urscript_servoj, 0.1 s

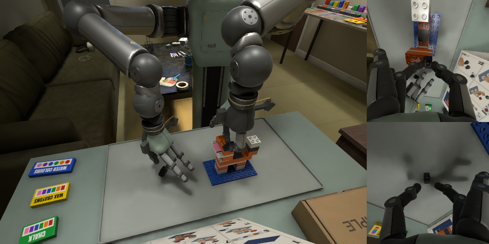R joints 109 44 -117 99 -71 11 88, 552 -265 61, 4 4 -100, 56 83 6, 28, tips 0 -24 145, 23 98 133, 0 22 147, -23 103 129. L joints 121 -11 -127 64 -64 50 -3, 578 -63 169, -8 -2 -100, 98 20 -8, 9, tips 0 14 144, 23 -89 140, 0 -12 146, -23 -82 144. Torso joints 628. Base. Camera 937 -195 560, -76 1 -65, 4 100 -3
servoj([1.9068, 0.7731, -2.0422, 1.7352, -1.2446, 0.1913, 1.5342]) # right
rq_move(199) # right
set_thumb([0.000, -0.024, 0.145]) # right
set_index([0.023, 0.098, 0.133]) # right
set_middle([0.000, 0.022, 0.147]) # right
set_ring([-0.023, 0.103, 0.129]) # right
servoj([2.1145, -0.1937, -2.2171, 1.1112, -1.1117, 0.8807, -0.0488]) # left
rq_move(237) # left
set_thumb([0.000, 0.014, 0.144]) # left
set_index([0.023, -0.089, 0.140]) # left
set_middle([0.000, -0.012, 0.146]) # left
set_ring([-0.023, -0.082, 0.144]) # left
set_torso([0.628])
set_base([0.000, 0.000, 0.0000])

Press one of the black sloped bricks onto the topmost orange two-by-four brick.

servoj([1.8760, 0.7728, -2.0443, 1.7282, -1.2249, 0.1686, 1.5473]) # right
set_index([0.023, 0.102, 0.129]) # right
set_ring([-0.023, 0.102, 0.130]) # right
servoj([2.1141, -0.1965, -2.2195, 1.1086, -1.1131, 0.8853, -0.0508]) # left
set_thumb([0.000, 0.015, 0.144]) # left
set_middle([0.000, -0.013, 0.146]) # left
set_base([0.000, 0.000, -0.0001])
